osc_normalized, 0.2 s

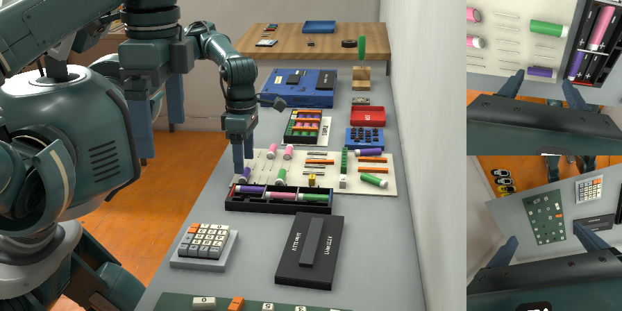R 319 -265 327, 0 0 -100, 0 100 0, 110. L 310 259 55, 1 0 -100, -6 -100 0, 75. Base. Camera 564 -907 577, -21 89 -39, 98 22 -4

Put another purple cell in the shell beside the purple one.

[0.000, 0.000, 0.000, 0.000, 0.000, 0.000, -1.00, -0.005, 0.019, -0.009, -0.001, -0.003, 0.092, -0.36, 0.000, 0.000, 0.000]
